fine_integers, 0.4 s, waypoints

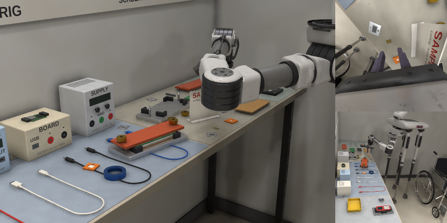R 550 -98 71, 3 -1 -100, 78 -63 2, 35. Base. Camera 349 1233 524, 26 -91 -33, -96 -27 -1
54965,-9842,7149,28194,13479,325,3546,0,0,0

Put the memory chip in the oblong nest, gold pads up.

55553,-8109,3015,28104,14195,134,3546,-9,-31,0
